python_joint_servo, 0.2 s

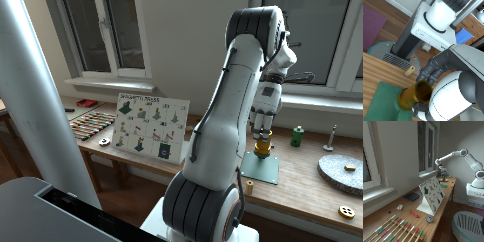R joints 8 35 78 -45 132 135, 547 -76 981, 0 2 -100, -98 22 1, 41, tips 19 36 176, 35 98 178, 9 98 177, -15 61 79, -31 59 72. Torso joints 503. Base. Camera -169 -95 1397, 78 42 -46, 44 -90 -7
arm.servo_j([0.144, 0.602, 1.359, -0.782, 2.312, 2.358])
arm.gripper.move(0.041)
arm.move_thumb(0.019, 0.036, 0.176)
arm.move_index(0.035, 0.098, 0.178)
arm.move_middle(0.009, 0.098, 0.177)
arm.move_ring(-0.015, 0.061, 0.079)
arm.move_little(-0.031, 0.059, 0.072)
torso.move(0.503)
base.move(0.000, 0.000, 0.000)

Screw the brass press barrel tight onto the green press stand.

arm.servo_j([0.141, 0.602, 1.359, -0.789, 2.313, 2.354])
arm.gripper.move(0.028)
arm.move_thumb(0.022, 0.040, 0.176)
arm.move_index(0.034, 0.097, 0.178)
arm.move_middle(0.009, 0.096, 0.177)
arm.move_ring(-0.015, 0.062, 0.079)
